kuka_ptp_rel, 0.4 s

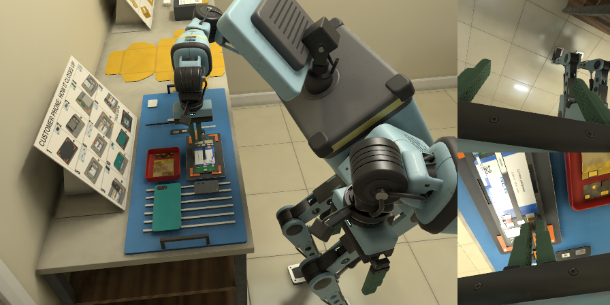R joints 146 46 -102 121 -76 86 -6, 439 -189 881, -1 -1 -100, 98 -19 0, 7. L joints 70 125 -4 122 134 -101 24, 279 425 1067, 0 0 -100, 0 -100 0, 110. Torso joints 286. Base. Camera 557 736 1662, -17 -72 -68, -96 27 -4

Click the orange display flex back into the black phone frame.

R: PTP_REL {A1 -1.96, A2 -11.25, A3 0.52, A4 -6.14, A5 -0.01, A6 -2.28, A7 4.56}
R: GRIP(7.1)
L: PTP_REL {A1 -0.09, A2 -0.22, A3 -0.34, A4 0.43, A5 -0.31, A6 0.35, A7 0.21}
SET_torso({t1 3.4})
